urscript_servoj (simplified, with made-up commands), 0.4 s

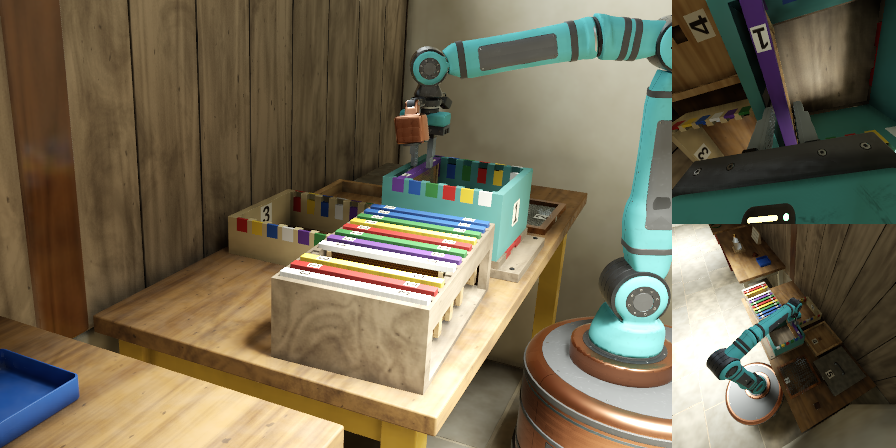R joints -1 -5 107 0 78 -66, 604 13 202, 0 0 -100, -92 38 0, 27. Camera 673 1708 609, 7 -94 -32, -100 -9 3
servoj([-0.0234, -0.0862, 1.8647, 0.0011, 1.3573, -1.1532])
rq_move(192)

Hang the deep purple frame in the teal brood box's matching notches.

servoj([-0.0095, -0.0611, 1.8171, 0.0017, 1.3800, -1.1674])
